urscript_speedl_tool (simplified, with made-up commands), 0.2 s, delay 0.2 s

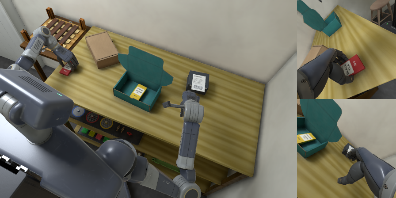R 224 860 507, 3 99 14, 20 -14 97, 78, tips 15 0 125, 21 93 126, 4 93 126, -12 94 122, -28 94 107. L -429 1030 855, 0 100 0, -93 0 37, 53, tips 15 -10 124, 21 -78 125, 4 -78 125, -13 -79 121, -28 -90 109. Base. Camera 1053, 6 85 53, 100 -7 0

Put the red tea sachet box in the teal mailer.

right: speedl(in_tool([0.000, 0.000, 0.000, 0.00, 0.00, 0.00]), a=5)
right: rq_move(46)
right: set_thumb([0.000, 0.000, 0.000])
right: set_index([0.000, 0.000, 0.000])
right: set_middle([0.000, 0.000, 0.000])
right: set_ring([0.000, 0.000, 0.000])
right: set_little([0.000, 0.000, 0.000])
left: speedl(in_tool([0.000, -0.104, -0.112, 0.00, 0.00, 0.02]), a=5)
left: rq_move(153)
left: set_thumb([0.000, 0.000, 0.000])
left: set_index([0.000, 0.000, 0.000])
left: set_middle([0.000, 0.000, 0.000])
left: set_ring([0.000, 0.000, 0.000])
left: set_little([0.000, 0.000, 0.000])
set_base([0.000, 0.000, 0.00])
